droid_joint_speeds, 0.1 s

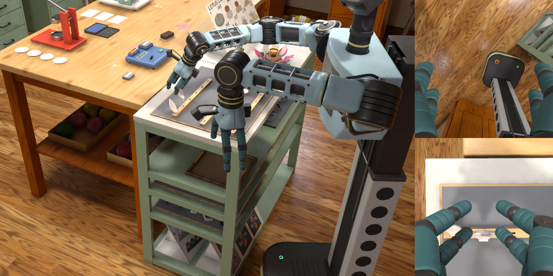R joints 65 53 -67 87 -126 79 -32, 603 -342 959, 37 -18 -91, -42 -91 1, 27, tips 19 -21 131, 19 22 131, -19 22 131, -19 -22 131. L joints -14 127 26 99 -53 91 -53, 431 349 1190, 0 0 -100, 24 -97 0, 112, tips 19 66 131, 19 -66 131, -19 -66 131, -19 66 131. Torso joints 738. Base. Camera 491 1308 1918, -1 -81 -59, -100 -1 3

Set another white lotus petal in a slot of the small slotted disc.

[-0.07, 0.38, 0.13, 0.39, 0.17, 0.09, 0.27, 0.76, 0.000, 0.000, 0.000, 0.000, 0.000, 0.000, 0.000, 0.000, 0.000, 0.000, 0.011, -0.003, 0.02, 0.00, 0.00, 0.02, 0.00, 0.00, 0.01, 0.00, 0.000, 0.000, 0.000, 0.000, 0.000, 0.000, 0.000, 0.000, 0.000, 0.000, 0.000, 0.000, 0.000, 0.000, 0.000, 0.00]
